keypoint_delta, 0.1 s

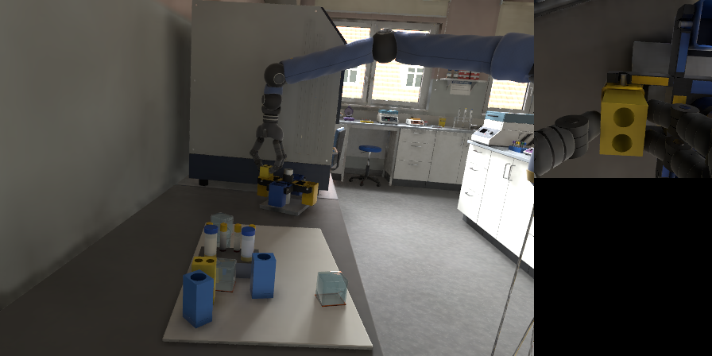R 21 310 1473, -1 100 0, 91 0 -42, 33, tips 0 -28 176, 15 27 177, -15 27 178. Base. Camera 463, 2 24 97, 100 -7 0

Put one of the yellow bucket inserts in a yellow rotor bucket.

R500517500513501493486501505t500512496i500491498m500489497 B500500500
